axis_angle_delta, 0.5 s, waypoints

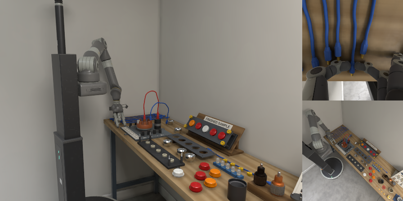R 383 224 -10, 0 -3 -100, -18 -98 3, 8, tips 0 -17 156, 30 117 164, 0 14 158, -30 117 164. Base. Camera -526 -1517 558, 58 80 -18, 81 -59 1

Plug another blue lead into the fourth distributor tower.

position: 0.0 0.5 -0.1; rotation: 0.94 -0.20 -0.26 1.6; gripper: 0.0; thumb: 0.0 1.7 -1.0; index: 0.0 -0.8 0.6; middle: 0.0 -2.7 -1.8; ring: 0.0 -0.9 0.6
base: 0.0 0.0 0.0
